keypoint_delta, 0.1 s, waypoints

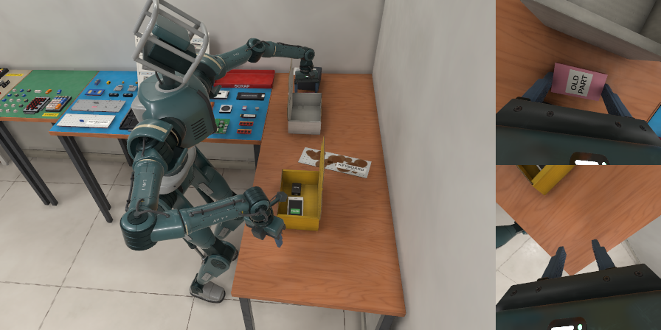R -7 956 646, 16 98 8, 83 -9 -56, 50. L 213 1083 1603, 0 98 -20, -100 0 4, 89. Base. Camera 1099, -6 70 71, 100 8 0

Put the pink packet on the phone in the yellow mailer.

R500500500501501501500501500 L500500500504500501495500499 B500501500
